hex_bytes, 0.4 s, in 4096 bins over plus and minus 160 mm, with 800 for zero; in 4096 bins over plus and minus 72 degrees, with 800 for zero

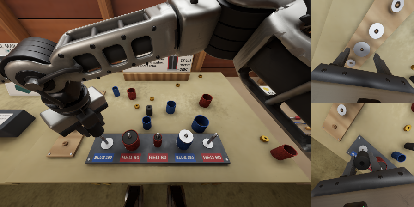R -187 280 163, -12 99 10, 61 0 79, 38. L -349 357 302, 0 100 -1, 92 0 39, 72. Base. Head 0 47. Camera 1259, 0 73 68, 100 0 0

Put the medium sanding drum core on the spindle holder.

7BB809967800800800B25800800800800800800591800800800800800
